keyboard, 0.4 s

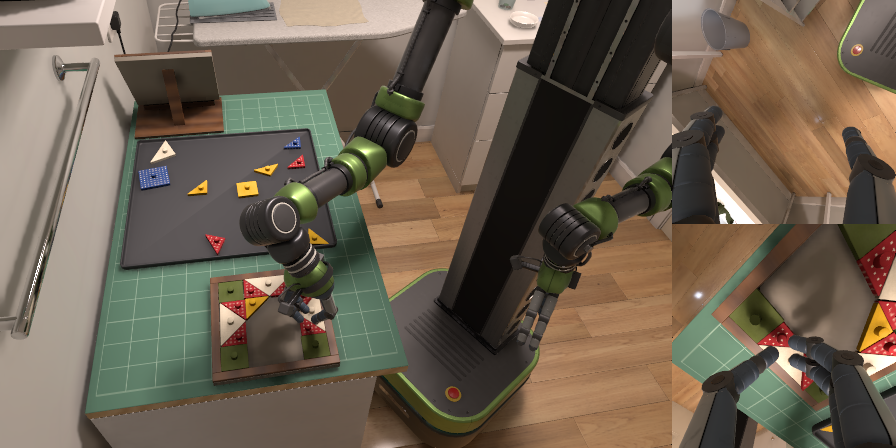R -14 813 525, 0 100 0, -91 0 41, 10, tips 0 -14 145, 12 13 146, -12 13 147. L 439 850 538, -12 90 -42, 55 41 73, 126, tips 0 75 145, 12 -74 147, -12 -74 147. Base. Camera 870, 3 73 68, 100 -5 0

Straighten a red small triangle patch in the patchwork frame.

R> a11 r11 w46 k3 e14 l6
